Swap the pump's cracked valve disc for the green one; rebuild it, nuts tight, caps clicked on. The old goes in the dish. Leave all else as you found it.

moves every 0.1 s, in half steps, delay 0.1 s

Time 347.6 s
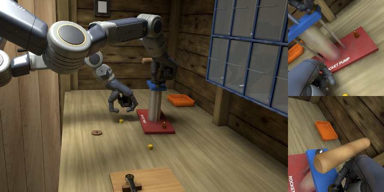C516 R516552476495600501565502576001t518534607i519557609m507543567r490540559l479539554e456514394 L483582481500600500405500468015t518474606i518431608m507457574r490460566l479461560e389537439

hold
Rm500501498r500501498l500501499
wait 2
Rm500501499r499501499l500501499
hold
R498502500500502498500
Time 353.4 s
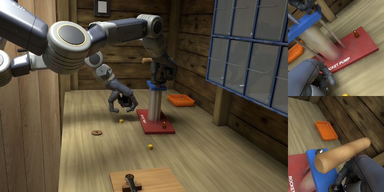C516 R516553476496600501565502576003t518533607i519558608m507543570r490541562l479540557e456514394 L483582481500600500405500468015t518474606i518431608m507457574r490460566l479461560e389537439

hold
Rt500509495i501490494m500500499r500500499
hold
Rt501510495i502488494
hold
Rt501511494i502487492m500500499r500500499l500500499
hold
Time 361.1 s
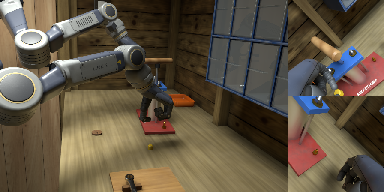C516 R511576434496600502591502542015t517526606i517568608m506544574r491540566l478539559e435538366 L497543494500600500400500495003t517467607i518443608m507455563r490457556l478459551e421520445

R491540470500516500500 L575498543e556470548
R495522482498510500500 L569502532e545476544
R496508492 L548504506e523486523
L525502481
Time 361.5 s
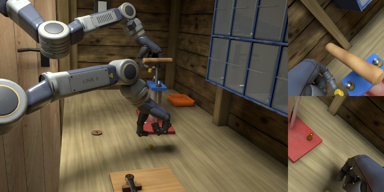C516 R510583430496600503594503533015t517526606i517568608m506544574r491540566l478539559e431541365 L511544501499600500400499496003t517467607i518443608m507455563r490457556l478459551e431514453

L509500474
L503500484
L500500494
hold
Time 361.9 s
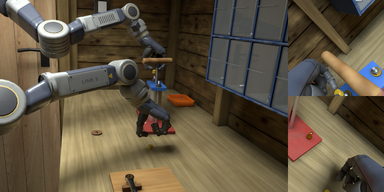C516 R510583429496600502594503534015t517526606i517568608m506544574r491540566l478539559e431541365 L513544497500600500400500495003t517467607i518443608m507455563r490457556l478459551e430514452

hold
hold
L498504500
L500510500
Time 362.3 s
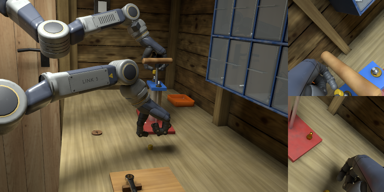C516 R510583429496600502594503534015t517526606i517568608m506544574r491540566l478539559e431541365 L513544497500600500400500495003t517467607i518443608m507455563r490457556l478459551e430514452

L500514500
R498500502 L498514502
L498514502
L498514500
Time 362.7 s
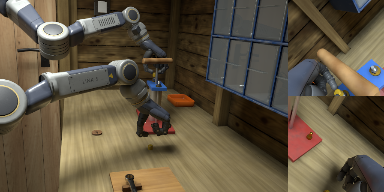C516 R510583429496600502594503534015t517526606i517568608m506544574r491540566l478539559e431541365 L513547497500600500400500495003t517467607i518443608m507455563r490457556l478459551e429516453

hold
hold
hold
L498502500t501495497
L498506500t501491495i502509495m500500501r500500501
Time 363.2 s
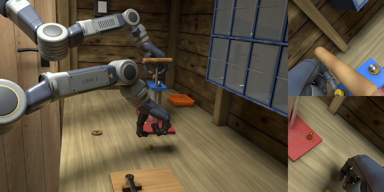C516 R510583429496600502594503534015t517526606i517568608m506544574r491540566l478539559e431541365 L513548497500600500400500495003t517467607i518443608m507455563r490457556l478459551e429517453

L498512500t501489494i502511494
L498518500
L498524500m500500499r500500499
L498528502
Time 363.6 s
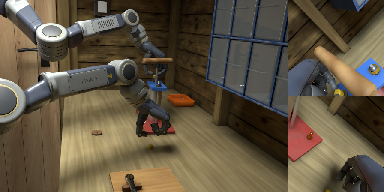C516 R510583429497600502594502534015t517526606i517568608m506544574r491540566l478539559e431541365 L513549497501600500400501495003t517467606i518442608m507455564r490457557l478459551e429517453

L498530500
L498532500
L498534500
hold
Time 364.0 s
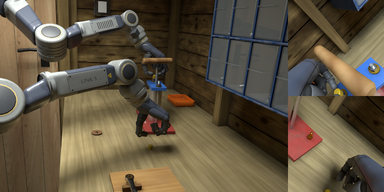C516 R510582429497600503594502534015t517526606i517568608m506544574r491540566l478539559e431541365 L513549497502600500400502495003t517467605i518442607m507455563r490457556l478459551e428518453

L498536500
hold
L500538500
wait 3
R504516500 L498514502t501495498i501506498
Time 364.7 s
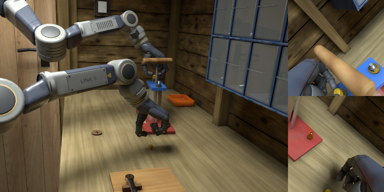C516 R509582429497600503594502534015t517526606i517568608m506544574r491540566l478539559e431541365 L513549497502600500400502495003t517467605i518442606m507455563r490457556l478459551e428518453

R506528498 L494492502t500499500i500501500
R504530498 L492470504t500502500i500499500
R496524500 L484452507t500503499i500497499
R492518500 L456454513t500507500i499491500m500501503r500501502l500501501
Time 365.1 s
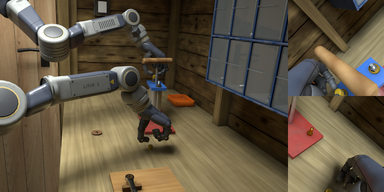C516 R511588429496600502594503534015t517526606i517568608m506544574r491540566l478539559e430542366 L513546498500600500400500495004t517467606i518442607m507455563r490457556l478459551e430516453

R494516500t500504500i500496500 L429474520t500506501m500501506r500503503l501503503e486504486
Rt500505500i500495500 L413496523i499494501m500500507r500502506l500502505e477518483
R498504502i500495500 L405510521t499503501i499495501m500500506r500501504e470528485
Ri501495500 L410522511500494502500t499508500i499491500m499500506r500500503l500500502e459536481
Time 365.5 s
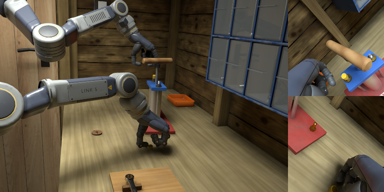C516 R510591429496600502594503534010t517530606i517565608m506544574r491540566l478539559e429543366 L497541502500600500400500495014t517474606i517433607m507456569r490460560l478461555e424520449

Ri501495500 L418532499500488502500t499508500i499492500r500500502l501500502e449538476
R498498500t500501500i501495500 L426544485500486502500r500500502
Rt500502500i500495499 L433552478500484504500m500500501r500500502
Rt500503500i500495499 L443550478500484504500r500500502l500500502
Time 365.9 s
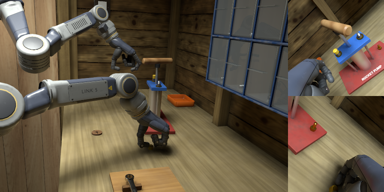C516 R510591429496600502594503534005t517532606i518559608m506544574r491540566l478539559e429543366 L480550500500600500401500487026t516482606i516425607m506456574r490460563l479461557e410529443

Rt500504500i500495500 L451544480498486502500r500500502
Rt500500499i500499500 L464532487500490502500r500500502e450514486
Rt501503498i501497498m500500498r500500498l501500499 L478518491500494502500l500500501
Rt501504497i501496497m500500497r500500497l501500497 L490508496
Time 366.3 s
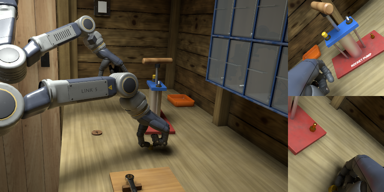C516 R510591429496600502594502534003t517532607i518557608m506544574r491540566l478539559e429543366 L471558496498600500403498477027t516482606i516425607m506457574r490460566l478461559e398534440

Rm500500497 L496502500500498500500
Rt500505498m500500497r500500497
Ri501495498m500500497r499500497l500500498
Rm500500497l500500498
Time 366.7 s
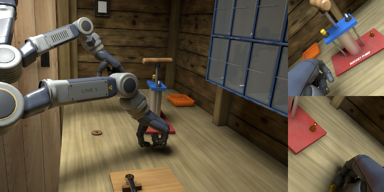C516 R510591429496600502594503534003t518533607i519558608m506544570r491540562l479539557e429543366 L470558496498600500403498476027t516482606i516425607m506457574r490460566l478461559e397534440

R498494500m500500497r500500497l500501498
R496488500
R496484500m500500497r500501497l500501498
R496480500
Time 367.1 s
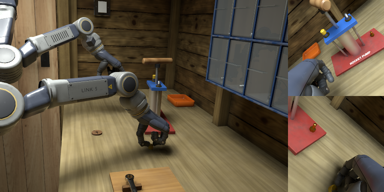C516 R510590429496600502594503534003t518533607i519557608m506544567r490540559l479540554e429543366 L470559496498600500403498476027t516482606i516425607m506457574r490460566l478461559e397534440

R496464502m500500497r500501498l500501498
R500444508
R505428524500492500500
R509420542500484500500m500501499r499501499l500501499
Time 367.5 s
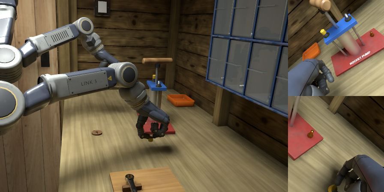C516 R510580430497600503594502534003t518533607i519557608m506544564r490541557l478541552e433540366 L470558496498600500403498476027t516482606i516425607m506457574r490460566l478461559e397534440

R510418550500482500500e558456512
R510420552500482500500e557452516
R510420554500482500500r500502499e553450524
R510420554500482500500e549450530
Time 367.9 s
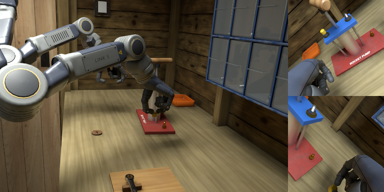C516 R513563441496600502588502547003t518533607i519557608m506545563r490542556l478542551e445530370 L470559496498600500403498476027t516482606i516425607m506457574r490460566l478461559e397534440

R510420552500482500500e547448534
R510424554500484500500e543446537
R508442564502488500500
R505462574502492500500
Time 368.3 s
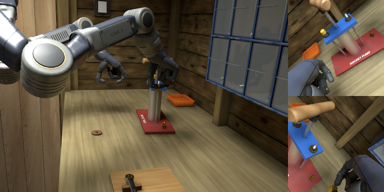C516 R515546453496600501582503558003t518533607i519557608m506545563r490543556l478542551e454519378 L470558496498600500403498476027t516482606i516425607m506457574r490460566l478461559e397534440

R505482580
R503496580500498498500
R502502564
R501502542
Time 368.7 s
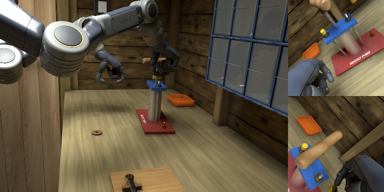C516 R516543470495600501580503560003t518533607i519557608m506545563r490543556l478542551e457513392 L470559496498600500403498476027t516482606i516425607m506457574r490460566l478461559e397534440

R501500524
R500500512
R498500504
hold
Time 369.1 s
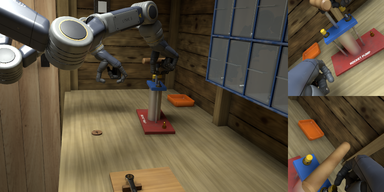C516 R517544475496600502580502560003t518533607i519557608m506545563r490543556l478542551e457512395 L470559496498600499403498476027t516482606i516425607m506457574r490460566l478461559e397534440

hold
R498498500
hold
R498502500
R496508498
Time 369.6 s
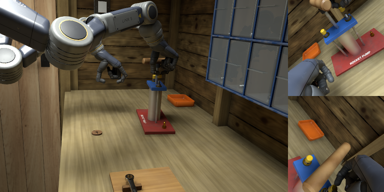C516 R517544476496600502580502560003t518533607i519557608m506545563r490543556l478542551e457512395 L470559496498600499403498476027t516482606i516425607m506457574r490460566l478461559e397534440

R496514498
R498514500
R498514500
R496514500
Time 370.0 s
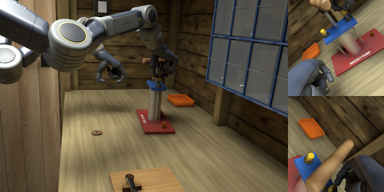C516 R517547475496600502580502560003t518533607i519557608m506545563r490543556l478542551e456513395 L470559496498600499403498476027t516482606i516425607m506457574r490460566l478461559e397534440

hold
hold
R498498500t501504497i500496498
Ri500497499m500500501r500499501l501499501
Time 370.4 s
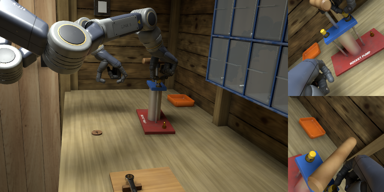C516 R517548475496600502580502560003t517533607i519558608m506545563r490543556l478542551e456514395 L470559496498600499403498476027t516482606i516425607m506457574r490460566l478461559e397534440

R498500500i500496498m500500502r500499502
R498504500t500504497i501495497m500500501r500499501
R498510500
R498514500t500505498i501494497m500500499r500501499l500500499
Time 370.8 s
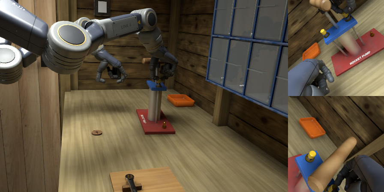C516 R517549475496600502580502560003t518534606i518558608m506545564r490542557l479541552e455514395 L470558496498600500403498476027t516482606i516425607m506457574r490460566l478461559e397534440

R498520500t500506497i501493497
R496524500t501507496i502492496
R496528500t501508496i502491496m500500499
R496530502t501509496i502490496
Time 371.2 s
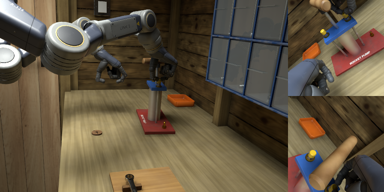C516 R517549475497600503580501560003t518534605i519558607m506545563r490543556l478541551e455515394 L470558496498600500403498476027t516482606i516425607m506457574r490460566l478461559e397534440

R496532502t500510496i501488495
R496534502
R496536502i502488495
hold
